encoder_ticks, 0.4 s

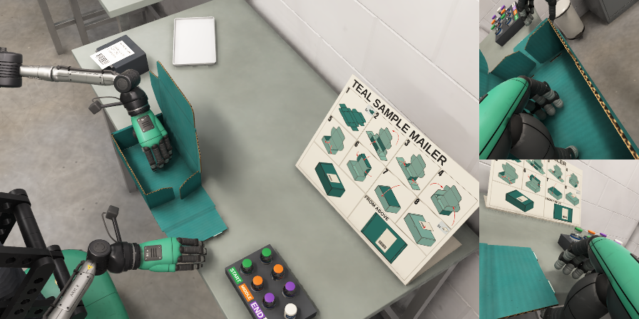R joints -10 56 -35 119 -42 -59 120, 425 -281 835, 59 4 -81, 71 -52 49, 52, tips 15 14 124, 21 80 125, 4 81 125, -12 81 121, -27 83 109. L joints 44 26 -53 82 75 -69 -55, 463 26 837, 0 0 -100, 0 100 0, 54, tips 15 -13 124, 21 -84 125, 4 -80 125, -12 -81 122, -27 -83 109. Torso joints 316. Base. Camera 245 -849 1947, 30 53 -79, 86 -51 -1
1932,2688,1651,3401,1569,1376,3412,52,15,14,124,21,80,125,4,81,125,-12,81,121,-27,83,109,2545,2341,1446,2980,2904,1268,1424,54,15,-13,124,21,-84,125,4,-80,125,-12,-81,122,-27,-83,109,316,0,0,2048

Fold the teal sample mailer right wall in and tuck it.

1929,2801,1701,3431,1688,1519,3500,51,15,14,124,21,80,125,4,81,125,-12,81,121,-27,82,109,2540,2331,1437,2950,2896,1277,1410,39,15,-26,123,21,-78,125,4,-78,125,-12,-80,122,-27,-83,109,316,0,0,2048
